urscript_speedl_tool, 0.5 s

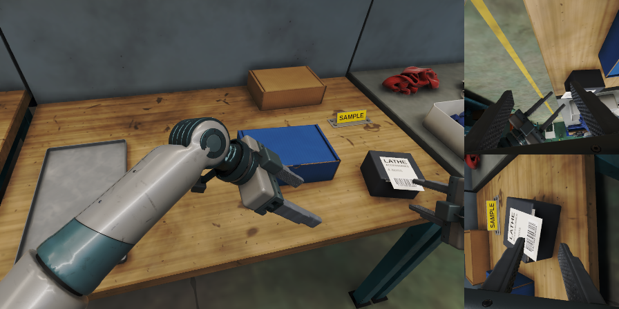R 466 517 432, 4 61 79, -3 79 -61, 51. L 163 446 351, 76 64 13, -17 0 99, 85. Base. Camera 612, 4 69 73, 100 -5 0

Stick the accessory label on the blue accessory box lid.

speedl(in_tool([0.000, -0.025, 0.069, 0.00, -0.01, -0.01]), a=5) # right
rq_move(202) # right
speedl(in_tool([0.000, 0.000, 0.000, 0.00, 0.00, 0.00]), a=5) # left
rq_move(198) # left
set_base([0.000, 0.000, 0.000])
